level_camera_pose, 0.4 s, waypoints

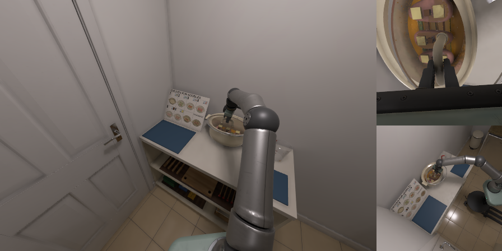R 284 523 729, 9 97 23, -51 24 -82, 15. Base. Head -5 38. Camera 739, 0 62 79, 100 0 0
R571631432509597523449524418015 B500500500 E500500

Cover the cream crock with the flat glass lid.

R580631446510596525449526418007 E500499
